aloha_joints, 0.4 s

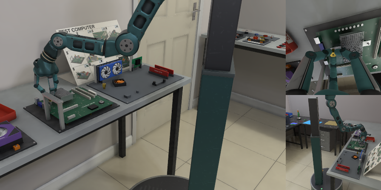R joints -10 20 77 7 -58 169, 553 96 63, 0 1 -100, -95 -33 0, 11, tips 0 -13 152, 11 6 152, -13 8 153. Torso joints 777. Base. Camera -83 1042 579, 21 -88 -43, -97 -25 2
[-0.174, 0.348, 1.346, 0.127, -1.006, 2.956, 0.07, 0.000, -0.013, 0.152, 0.011, 0.006, 0.152, -0.013, 0.008, 0.153, 0.777, 0.000, 0.000, 0.000]

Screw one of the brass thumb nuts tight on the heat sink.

[-0.177, 0.343, 1.353, 0.122, -1.003, 2.957, 0.10, 0.000, 0.009, 0.138, -0.015, -0.008, 0.133, 0.016, -0.009, 0.131, 0.777, 0.000, 0.000, 0.000]
